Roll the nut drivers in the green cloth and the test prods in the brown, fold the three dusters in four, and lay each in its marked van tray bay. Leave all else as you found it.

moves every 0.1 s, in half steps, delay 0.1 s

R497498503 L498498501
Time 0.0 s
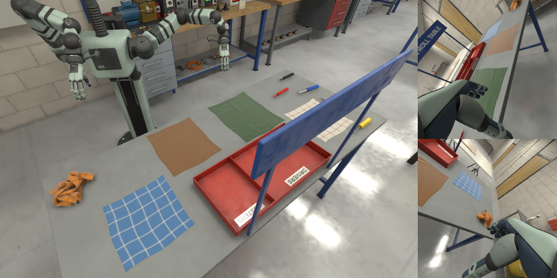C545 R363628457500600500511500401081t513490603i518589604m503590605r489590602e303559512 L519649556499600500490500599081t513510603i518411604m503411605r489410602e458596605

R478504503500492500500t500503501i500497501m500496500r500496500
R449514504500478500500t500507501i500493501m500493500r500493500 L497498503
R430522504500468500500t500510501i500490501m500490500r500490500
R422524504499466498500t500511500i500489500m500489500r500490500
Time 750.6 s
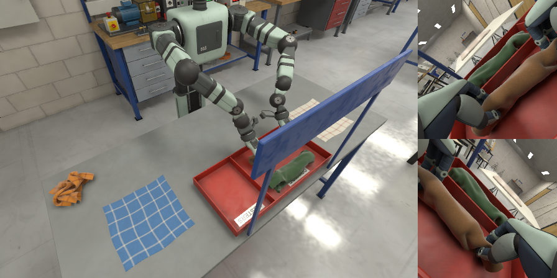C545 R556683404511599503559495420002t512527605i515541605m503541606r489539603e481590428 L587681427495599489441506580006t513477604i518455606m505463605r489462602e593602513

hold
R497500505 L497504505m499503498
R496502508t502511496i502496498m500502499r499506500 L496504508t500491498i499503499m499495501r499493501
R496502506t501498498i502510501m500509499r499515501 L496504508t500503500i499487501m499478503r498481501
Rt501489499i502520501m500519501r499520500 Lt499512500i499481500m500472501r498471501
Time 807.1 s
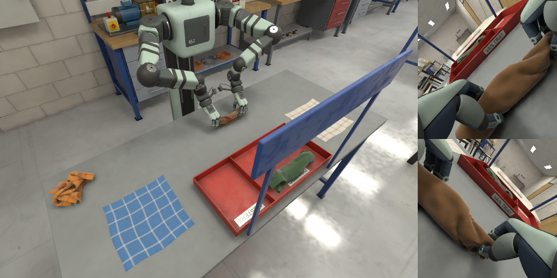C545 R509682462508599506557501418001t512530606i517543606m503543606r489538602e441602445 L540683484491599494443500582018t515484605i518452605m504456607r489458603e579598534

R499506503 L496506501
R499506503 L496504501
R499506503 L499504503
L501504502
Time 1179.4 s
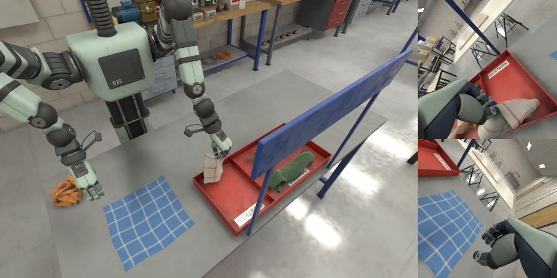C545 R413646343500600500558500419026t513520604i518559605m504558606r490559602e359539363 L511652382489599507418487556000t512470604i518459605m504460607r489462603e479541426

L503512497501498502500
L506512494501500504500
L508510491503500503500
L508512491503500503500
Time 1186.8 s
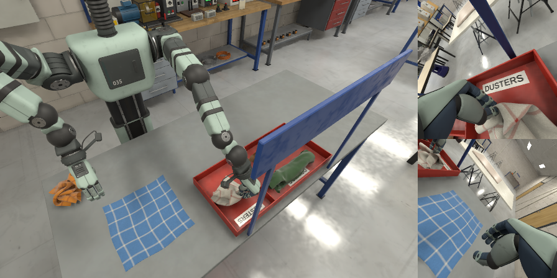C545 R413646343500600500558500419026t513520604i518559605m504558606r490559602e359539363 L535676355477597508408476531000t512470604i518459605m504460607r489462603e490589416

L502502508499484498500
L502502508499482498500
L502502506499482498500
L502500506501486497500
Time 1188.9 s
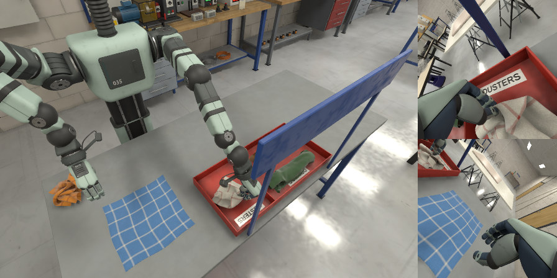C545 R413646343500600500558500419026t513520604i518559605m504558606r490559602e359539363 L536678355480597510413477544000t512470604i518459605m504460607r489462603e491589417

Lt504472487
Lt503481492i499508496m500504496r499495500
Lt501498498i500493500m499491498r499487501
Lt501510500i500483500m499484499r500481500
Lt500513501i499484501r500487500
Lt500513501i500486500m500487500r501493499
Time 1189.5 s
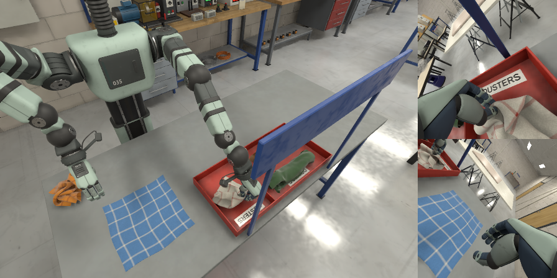C545 R413646343500600500558500419026t513520604i518559605m504558606r490559602e359539363 L536678355480597510413477544005t513470603i518453605m504452605r488451603e491589417

Lt500506501i500494500m500493500r501494499
Lt500501500m500497500
hold
hold
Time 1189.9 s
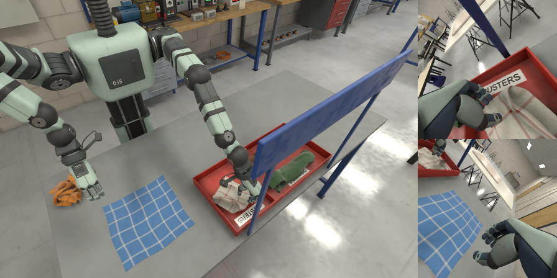C545 R413646343500600500558500419026t513520604i518559605m504558606r490559602e359539363 L536678355480597510413477544029t513481605i518440605m503440606r490440602e491589417

hold
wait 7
L499486503499504496500
L499472503496510495500
L501466502496510495500
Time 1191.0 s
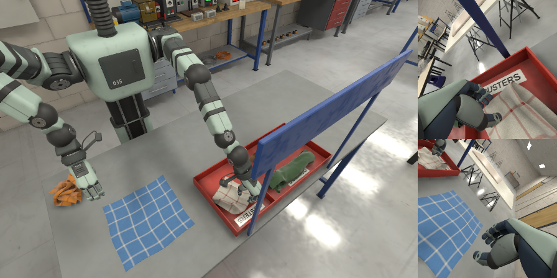C545 R413646343500600500558500419026t513520604i518559605m504558606r490559602e359539363 L536677355481598510413478545028t512481604i518440605m503441606r490440602e491588416

L501466504498508492500
L497468505496508493500
L492470509496508493500
L492474513496508493500
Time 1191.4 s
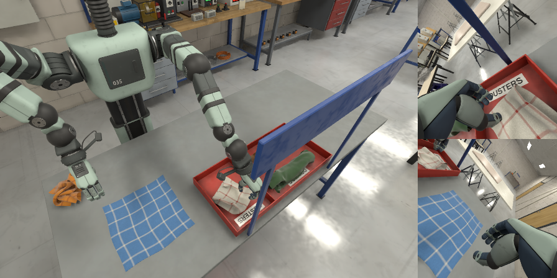C545 R413646343500600500558500419026t513520604i518559605m504558606r490559602e359539363 L536669355487599508416485552028t512481604i518440605m503441606r490440602e490576417

L491474511494506494500
L491472511494506494500
L491472511495506491500
L491474511495508491500
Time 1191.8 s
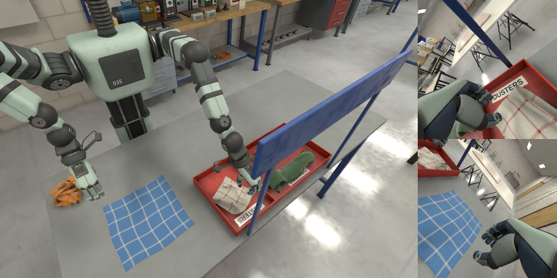C545 R413646343500600500558500419026t513520604i518559605m504558606r490559602e359539363 L534664356492600505418491557028t512481604i518440605m503441606r490440602e490569417

L491476511496506493500
L496484508497504497500
L499492504
L501498504
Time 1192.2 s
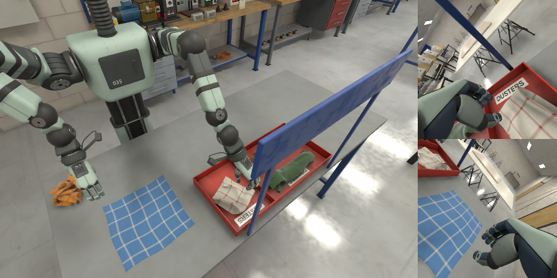C545 R413646343500600500558500419026t513520604i518559605m504558606r490559602e359539363 L533660358497600502420497560028t512481604i518440605m503441606r490440602e488563418

hold
hold
hold
L483506507500498500500
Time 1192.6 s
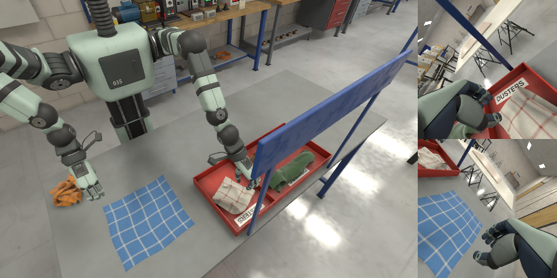C545 R413646343500600500558500419026t513520604i518559605m504558606r490559602e359539363 L533660358497600502421496561028t512481604i518440605m503441606r490440602e488563418

L469516508500494500500
L463520508500494500500
L461520509500494500500
L463518510500494500500
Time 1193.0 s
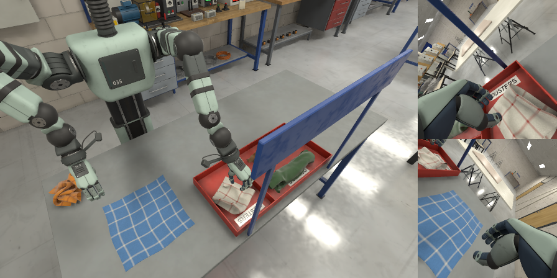C545 R413646343500600500558500419026t513520604i518559605m504558606r490559602e359539363 L526663359497600502418496558028t512481604i518440605m503441606r490440602e485563417

L463518510500494500500
L463520510500494500500e491512492
L463520510500494500500e499512496
L465520509500494500500e503516497
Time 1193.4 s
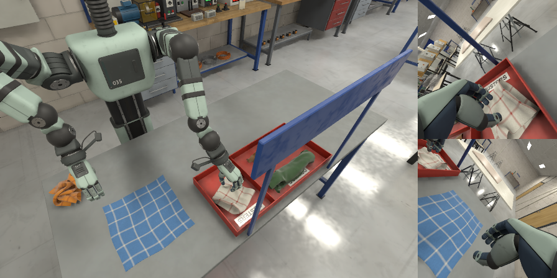C545 R413646343500600500558500419026t513520604i518559605m504558606r490559602e359539363 L518668360497600502416497554028t512481604i518440605m503441606r490440602e482564415

L465520509500494500500e503518497
L471524509e500524494
L478530509e497530490
L480532509e503528495
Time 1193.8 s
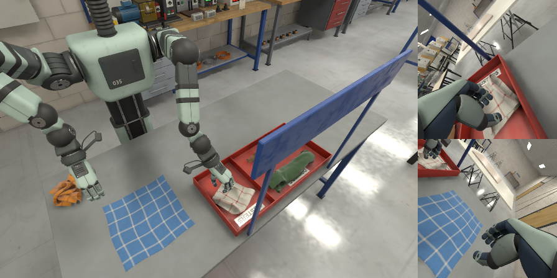C545 R413646343500600500558500419026t513520604i518559605m504558606r490559602e359539363 L511674362497600502414496551028t512481604i518440605m503441606r490440602e482569414

L483532507e510532497
L492534507e510536497
L497530505
L499516504
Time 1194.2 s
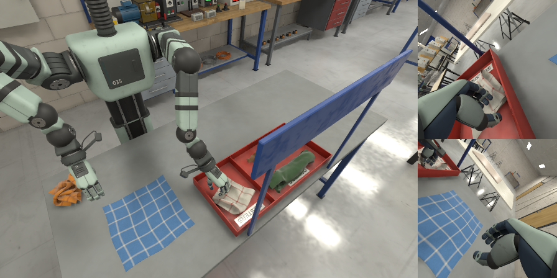C545 R413646343500600500558500419026t513520604i518559605m504558606r490559602e359539363 L509681363497600502414496551028t512481604i518440605m503441606r490440602e483575413

L499504503
hold
hold
L506498513
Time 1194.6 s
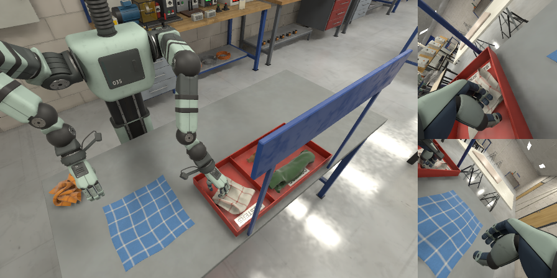C545 R413646343500600500558500419026t513520604i518559605m504558606r490559602e359539363 L508682362497600502414496551028t512481604i518440605m503441606r490440602e483576413

L511498522
L512498525
L511500526
L512498523
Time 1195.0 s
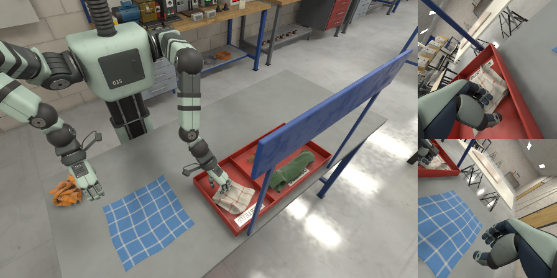C545 R413646343500600500558500419026t513520604i518559605m504558606r490559602e359539363 L510682366497600502414496551028t512481604i518440605m503441606r490440602e485574414

L512498523
L510500524
L512500525
L512498525
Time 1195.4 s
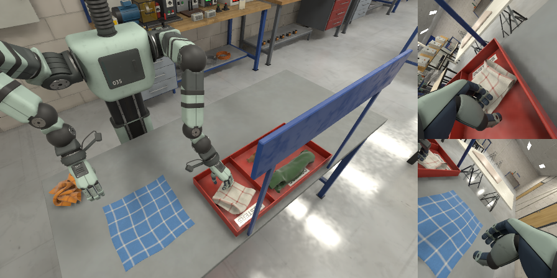C545 R413646343500600500558500419026t513520604i518559605m504558606r490559602e359539363 L513682372497600502414496551028t512481604i518440605m503441606r490440602e488572416

L510498524
L512500523
L512500525
L512498523
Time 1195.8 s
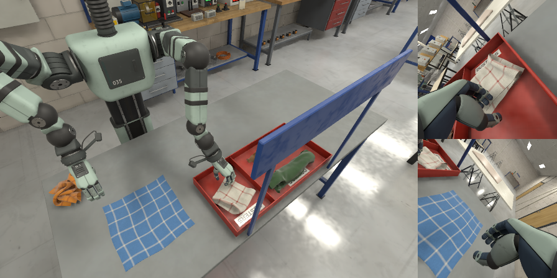C545 R413646343500600500558500419026t513520604i518559605m504558606r490559602e359539363 L515682376497600502414496551028t512481604i518440605m503441606r490440602e490571417

L509496522
L508488518
L504482513
L503476510
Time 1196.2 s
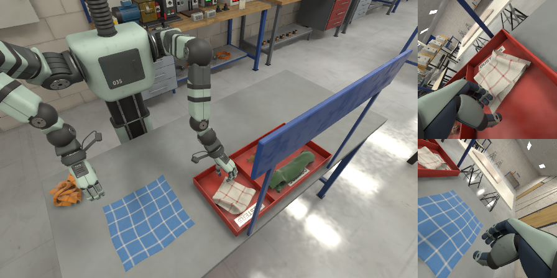C545 R413646343500600500558500419026t513520604i518559605m504558606r490559602e359539363 L517680380497600502414496551028t512481604i518440605m503441606r490440602e493568419

L502476508
L505476503497504499500
L506478500497506499500
L508478499500506500500
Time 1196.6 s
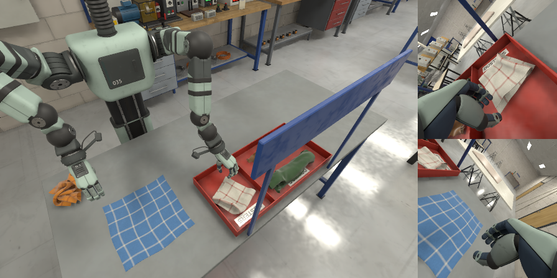C545 R413646343500600500558500419026t513520604i518559605m504558606r490559602e359539363 L518676380498600501415497553028t512481604i518440605m503441606r490440602e493564421

L506478500500508500500
L506476500499508498500
L506476500499508498500
L506478498499506498500
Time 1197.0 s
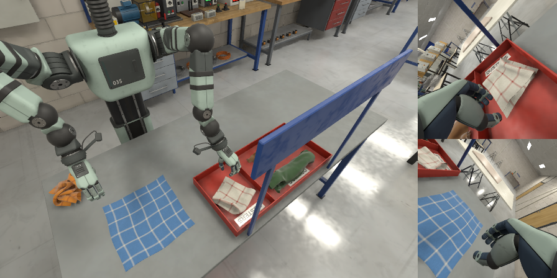C545 R413646343500600500558500419026t513520604i518559605m504558606r490559602e359539363 L519671380498600501418498558028t512481604i518440605m503441606r490440602e493560423

L506478498497506499500
L506478500498508501500
L508478499500508500500
L508478499499506498500
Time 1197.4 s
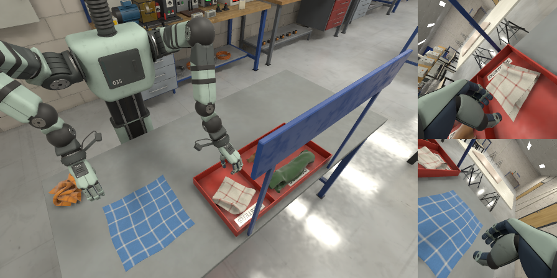C545 R413646343500600500558500419026t513520604i518559605m504558606r490559602e359539363 L521666379499600501422499562028t512481604i518440605m503441606r490440602e494555425

L508476499497506499500
L506478500498508501500
L504480499500508500500
L503486501
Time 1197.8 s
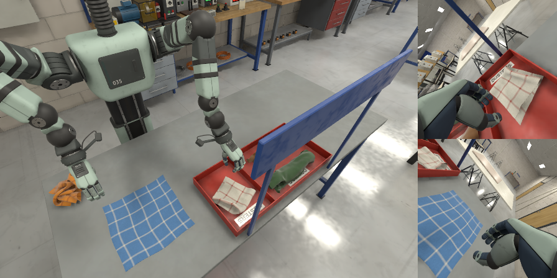C545 R413646343500600500558500419026t513520604i518559605m504558606r490559602e359539363 L523661378500600500425500567028t512481604i518440605m503441606r490440602e495552428

hold
L501498502
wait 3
L501500502
hold
hold
